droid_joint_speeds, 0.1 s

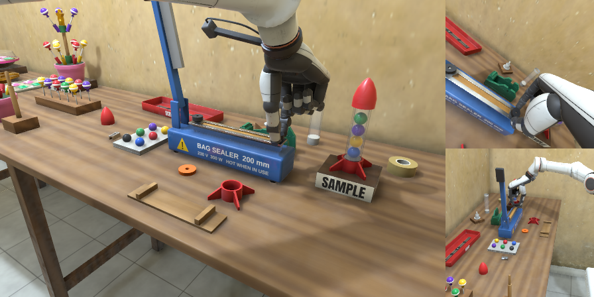R joints 43 28 68 9 67 -68, 641 -408 104, 0 -1 -100, 100 -5 0, 11, tips 20 42 177, 22 86 178, 9 63 99, -14 59 88, -31 58 79. Torso joints 262. Base. Camera 59 -600 344, 79 45 -42, 49 -87 0

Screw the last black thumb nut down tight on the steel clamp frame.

[0.00, 0.00, 0.00, 0.00, 0.00, 0.00, 0.87, -0.032, 0.004, 0.000, 0.036, -0.005, 0.000, 0.000, 0.000, 0.000, 0.000, 0.000, 0.000, 0.000, 0.000, 0.000, 0.000, 0.000, 0.000, 0.00]
